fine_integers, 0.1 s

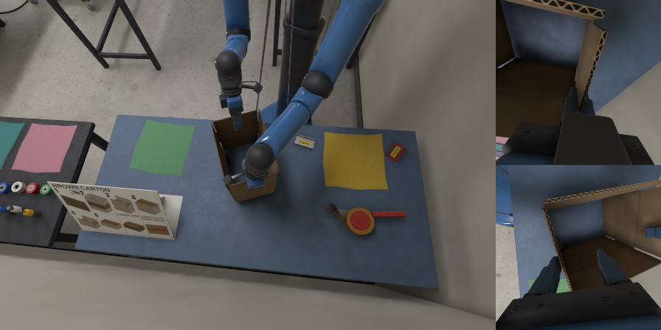R 446 -64 282, 30 15 -94, 73 59 33, 65. L 641 69 240, 13 -16 -98, 78 63 1, 7. Base. Camera 833 208 1067, -29 -19 -94, -41 91 -6
44644,-6446,28177,12675,26197,3999,6529,64076,6940,23957,12741,26594,-1249,708,0,0,0

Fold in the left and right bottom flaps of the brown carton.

45068,-5993,28127,12690,26136,4278,6514,64073,6934,23924,12620,26651,-1241,482,2,-10,-1
